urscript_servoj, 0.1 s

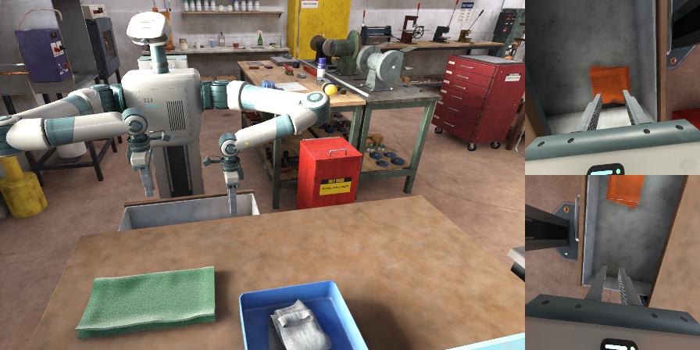R joints 92 26 -88 128 -83 90 12, 417 -58 922, -7 0 -100, 100 0 -7, 28. L joints 94 51 -115 139 75 -73 0, 403 229 805, 1 -1 -100, -100 0 -1, 50. Torso joints 643. Base. Camera 1407 147 1499, -86 17 -49, 20 98 0
servoj([1.6102, 0.4485, -1.5406, 2.2287, -1.4484, 1.5668, 0.2126]) # right
rq_move(200) # right
servoj([1.6459, 0.8820, -2.0051, 2.4251, 1.3023, -1.2828, 0.0050]) # left
rq_move(156) # left
set_torso([0.643])
set_base([0.000, 0.000, 0.0000])

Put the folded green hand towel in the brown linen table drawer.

servoj([1.6098, 0.4508, -1.5406, 2.2252, -1.4491, 1.5672, 0.2070]) # right
servoj([1.7613, 0.8526, -1.9253, 2.3775, 1.4996, -1.3292, -0.0566]) # left
set_base([0.000, 0.000, 0.0001])
